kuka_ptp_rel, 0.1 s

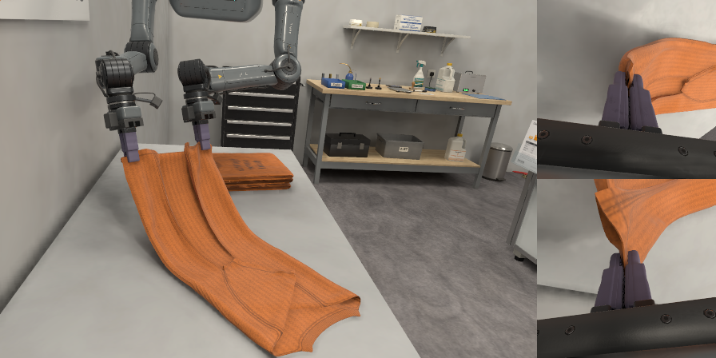R joints 25 -7 0 67 -28 -78 74, 606 -101 1012, 22 22 -95, 65 69 31, 6. L joints 27 8 -70 85 66 -102 -44, 445 52 1011, 21 22 -95, 65 69 31, 6. Torso joints 671. Base. Camera 1571 262 1344, -94 -1 -35, -4 100 8

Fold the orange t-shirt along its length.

R: PTP_REL {A1 0.03, A2 -0.03, A3 0.02, A4 0.06, A5 -0.07, A6 -0.09, A7 0.07}
R: GRIP(5.5)
L: PTP_REL {A1 0.12, A2 0.09, A3 -0.15, A4 0.14, A5 -0.08, A6 -0.17, A7 0.20}
L: GRIP(7.5)
SET_torso({t1 8.7})
